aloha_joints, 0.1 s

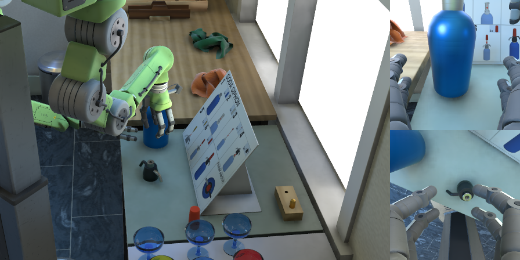R joints -13 -35 68 66 137 123 -103, 403 -121 906, 0 0 -100, -28 -96 0, 48, tips 18 -32 146, 18 32 147, -18 32 147, -18 -32 146. L joints 4 -16 17 51 -86 67 118, 454 27 834, 67 -73 -8, -74 -68 0, 126, tips 18 74 147, 18 -74 147, -18 -74 147, -18 74 147. Torso joints 818. Base. Camera -780 -1073 1997, 67 46 -58, 59 -80 5
[0.066, -0.287, 0.289, 0.893, -1.495, 1.175, 2.055, 1.00, 0.018, 0.074, 0.147, 0.018, -0.074, 0.147, -0.018, -0.074, 0.147, -0.018, 0.074, 0.147, -0.232, -0.615, 1.188, 1.157, 2.397, 2.149, -1.802, 0.38, 0.018, -0.032, 0.146, 0.018, 0.032, 0.147, -0.018, 0.032, 0.147, -0.018, -0.032, 0.146, 0.818, 0.000, 0.000, 0.000]

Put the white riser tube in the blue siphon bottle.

[0.066, -0.288, 0.290, 0.894, -1.495, 1.174, 2.056, 1.00, 0.018, 0.074, 0.147, 0.018, -0.074, 0.147, -0.018, -0.074, 0.147, -0.018, 0.074, 0.147, -0.223, -0.709, 1.104, 1.248, 2.471, 2.019, -1.754, 0.38, 0.018, -0.032, 0.146, 0.018, 0.032, 0.146, -0.018, 0.032, 0.147, -0.018, -0.032, 0.146, 0.818, 0.000, 0.000, 0.000]
